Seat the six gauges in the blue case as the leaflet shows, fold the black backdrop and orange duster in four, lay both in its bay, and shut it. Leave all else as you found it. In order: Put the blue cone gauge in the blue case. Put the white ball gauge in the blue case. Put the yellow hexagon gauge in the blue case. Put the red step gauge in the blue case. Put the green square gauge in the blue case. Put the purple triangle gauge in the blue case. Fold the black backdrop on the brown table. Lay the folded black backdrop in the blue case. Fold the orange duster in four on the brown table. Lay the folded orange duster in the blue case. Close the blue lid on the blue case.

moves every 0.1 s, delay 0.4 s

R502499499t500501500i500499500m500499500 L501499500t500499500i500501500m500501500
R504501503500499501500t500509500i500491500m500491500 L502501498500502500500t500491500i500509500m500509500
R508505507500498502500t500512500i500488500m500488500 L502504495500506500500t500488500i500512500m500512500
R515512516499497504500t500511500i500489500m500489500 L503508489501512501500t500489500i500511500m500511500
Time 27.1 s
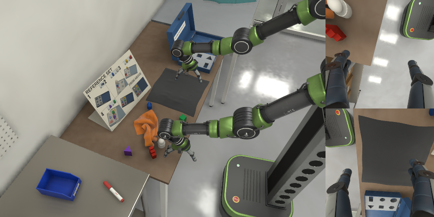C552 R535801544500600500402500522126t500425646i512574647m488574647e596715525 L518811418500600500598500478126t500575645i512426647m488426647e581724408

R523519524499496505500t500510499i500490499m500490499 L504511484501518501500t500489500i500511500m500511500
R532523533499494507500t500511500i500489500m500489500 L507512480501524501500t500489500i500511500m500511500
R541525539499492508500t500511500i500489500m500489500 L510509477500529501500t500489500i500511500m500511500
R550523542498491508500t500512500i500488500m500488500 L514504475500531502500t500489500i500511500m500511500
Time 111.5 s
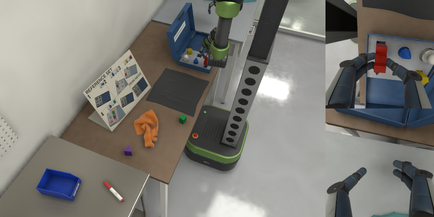C552 R597807731476597495404477515060t500461645i512538646m488538646e608741652 L573820614502600498407503537018t500519645i512484646m488484646e569743527

L501503497501501501500
L502506496502502503500
L502509496
L502509497
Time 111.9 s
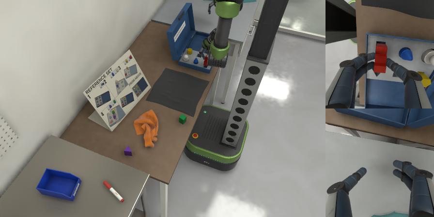C552 R597807731476597495404477515060t500461645i512538646m488538646e608741652 L573821614503600498407503537018t500519645i512484646m488484646e569743527

L501510498
L501510499
L500512499
L500512499
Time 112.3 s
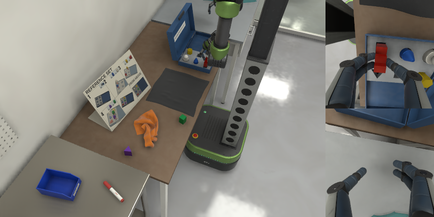C552 R597807731476597495404477515060t500461645i512538646m488538646e608741652 L573823613500600499408500538018t500519645i512484646m488484646e569743526

L500509499
hold
hold
hold
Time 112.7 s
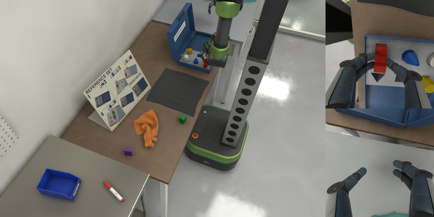C552 R597807731476597495404477515060t500461645i512538646m488538646e608741652 L573827613500600499408500538018t500519645i512484646m488484646e569743527

Lt500486495i500513495m500511496
Lt500495499i500504499m500504499
Lt500501500i500499500m500499500
Lt500502500i500498500m500498500
L501500499t500503500i500497500m500497500
Lt500504500i500496500m500496500
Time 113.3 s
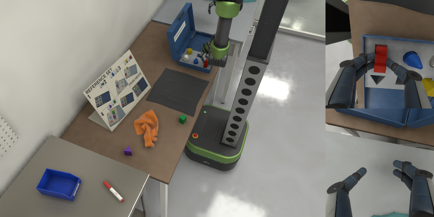C552 R597807731476597495404477515060t500461645i512538646m488538646e608741652 L573829613500600499408500538019t500519645i512484646m488484646e570743528

hold
Lt500501500i500496500m500497500
Li500497500m500497500
Lt500501500
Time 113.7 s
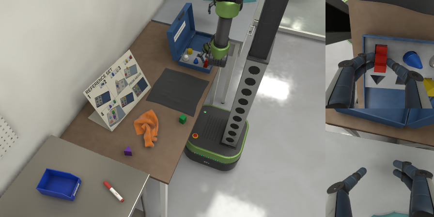C552 R597807731476597495404477515060t500461645i512538646m488538646e608741652 L573829613500600499408500538026t500523645i512480647m488480646e570743528

L500498499t500501500
L500492499i500499500
L500484499
L501473498
L500467498t500504500i500496500m500495500
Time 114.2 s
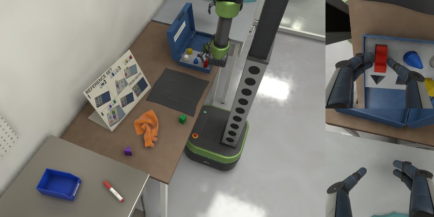C552 R597807731476597495404477515060t500461645i512538646m488538646e608741652 L573829613500600499408500538031t500525645i512476647m488476646e570743528

L499473495500496500500t500510500i500490500m500490500
L497485492501492500500t500509500
L497494493
hold
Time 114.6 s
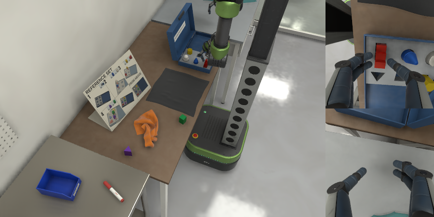C552 R597807731476597495404477515060t500461645i512538646m488538646e608741652 L573823613500600500408500538033t500526645i512476647m488476646e569743526

hold
L500500499500499500500
hold
hold
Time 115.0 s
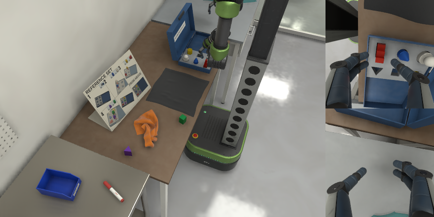C552 R597807731476597495404477515060t500461645i512538646m488538646e608741652 L572817612500600500405500532050t500534645i512467647m488467646e569743524

L496499491501490500500
L491497482502480499500
L486496474503472499500
L484496472503468498500
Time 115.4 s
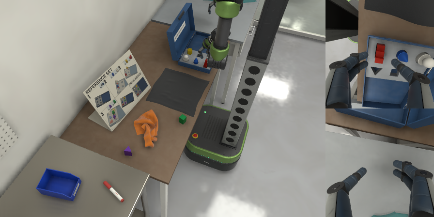C552 R597807731476597495404477515060t500461645i512538646m488538646e608741652 L572817611500600500405500531052t500535645i512466647m488466646e569743524

L484497471503466498500
L484497472503465498500
L483498472503465498500
L483499473503465497500
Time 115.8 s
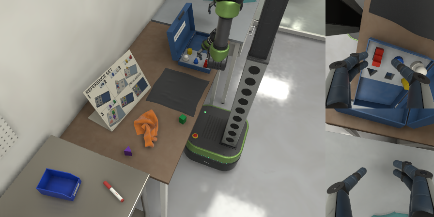C552 R597807731476597495404477515060t500461645i512538646m488538646e608741652 L569816606501600503400501508052t500535645i512466647m488466646e568743519

L483501473502465497500
L483501474502465497500
L483502475502465497500
L483503476502465497500
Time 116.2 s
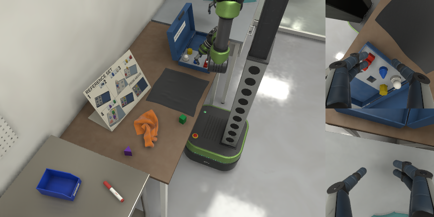C552 R597807731476597495404477515060t500461645i512538646m488538646e608741652 L563816596502600508406504467052t500535645i512466647m488466646e568742513

L484505477502466497500
L484506477502466497500
L484507478502465496500
L484508479502465496500
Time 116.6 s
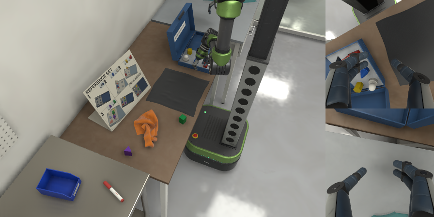C552 R597807731476597495404477515060t500461645i512538646m488538646e608741652 L558816589502599511425509435052t500535645i512466647m488466646e570741510

L484509480501465496500
L484509480501466496500
L484510481501465496500
L484510481500465497500
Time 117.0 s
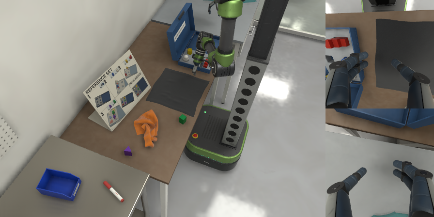C552 R597807731476597495404477515060t500461645i512538646m488538646e608741652 L551818581501599515463514408052t500535645i512466647m488466646e575740506

L485510482500465497500
L485510482500466497500
L485510482500466496500
L485510483500465496500
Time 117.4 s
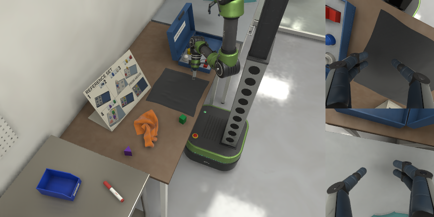C552 R597807731476597495404477515060t500461645i512538646m488538646e608741652 L545822574499599516505516401052t500535645i512466647m488466646e580740507

L486510483500465496500
L486509482499465496500
L486509482499465496500
L486508482499465496500
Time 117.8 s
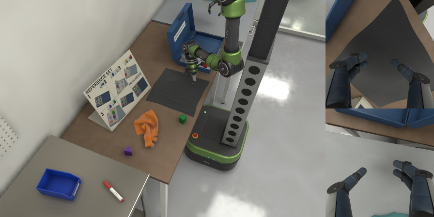C552 R597807731476597495404477515060t500461645i512538646m488538646e608741652 L541825569497599516540516410052t500535645i512466647m488466646e583740509

L486507481499466496500
L485505481499466496500
L486504480499465496500
L486503480499465496500
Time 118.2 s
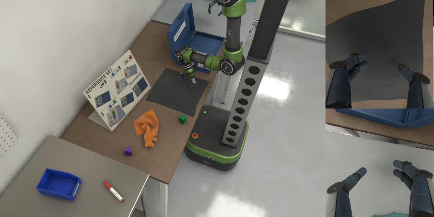C552 R597807731476597495404477515060t500461645i512538646m488538646e608741652 L535829562496599513578511439052t500535645i512466647m488466646e586741516

L486502479499465496500
L486501479499466496500
L487499478499466496500
L487498478500466495500
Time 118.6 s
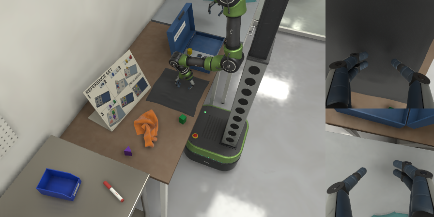C552 R597807731476597495404477515060t500461645i512538646m488538646e608741652 L530831556496599511597506476052t500535645i512466647m488466646e587741521

L488497477500465495500
L488496476500465495500
L489495475499465495500
L490494474499466494500
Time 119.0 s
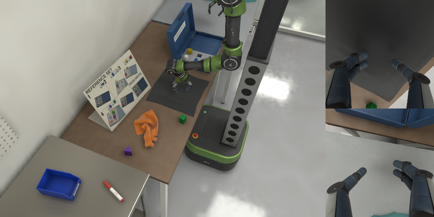C552 R597807731476597495404477515060t500461645i512538646m488538646e608741652 L525831549498600508598501517052t500535645i512466647m488466646e586742526

L491493473499466494500
L493492472500466494500
L494492472499465494500
L496492471499465494500
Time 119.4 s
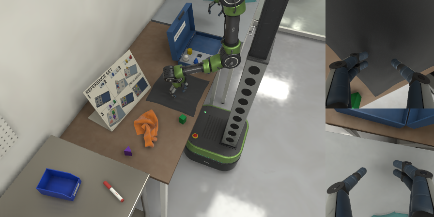C552 R597807731476597495404477515060t500461645i512538646m488538646e608741652 L521830540501600508582495556052t500535645i512466647m488466646e585742529

L498491470499466494500
L500491469499466494500
L501491468499466494500
L503491467499466494500
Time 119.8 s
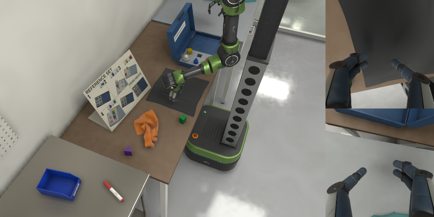C552 R597807731476597495404477515060t500461645i512538646m488538646e608741652 L518827531505599509552490585052t500535645i512466647m488466646e583742532

L505491466498466494500
L507491466498466494500
L509491465498465494500
L511492464498465494500
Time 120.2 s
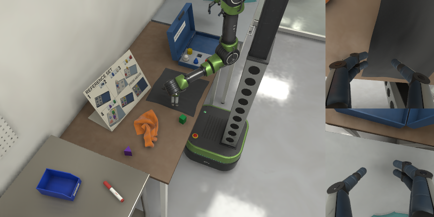C552 R597807731476597495404477515060t500461645i512538646m488538646e608741652 L518824522508599511517488598052t500535645i512466647m488466646e583742535

L513492464497466494500
L514492464497466494500
L514493466497468494500
L513493468497471494500
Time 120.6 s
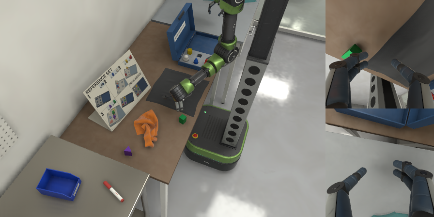C552 R597807731476597495404477515060t500461645i512538646m488538646e608741652 L520821509511598514470490595052t500535645i512466647m488466646e581742539

L511495474498477495500
L508496481498483496500
L505498488499490498500
hold
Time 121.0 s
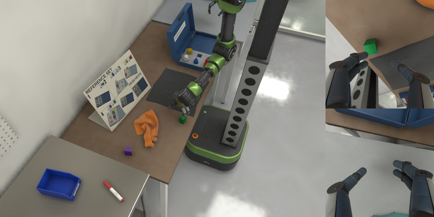C552 R597807731476597495404477515060t500461645i512538646m488538646e608741652 L525818497512598516434496575052t500535645i512466647m488466646e579742541

hold
hold
L497506501t500497500i500503500m500503500
L494512502500499500500t500495499i500504499
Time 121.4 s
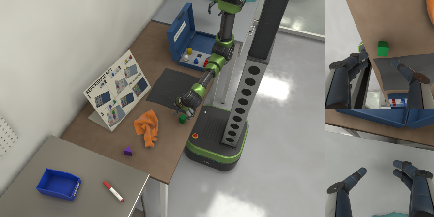C552 R597807731476597495404477515060t500461645i512538646m488538646e608741652 L527817491513598517421500561052t500535645i512466647m488466646e578742542

L493518503t500497500i500503500
L496521504t500494499i500505499m500505499
L500523504t500501500i500500501m500501500
L502524504i500499500
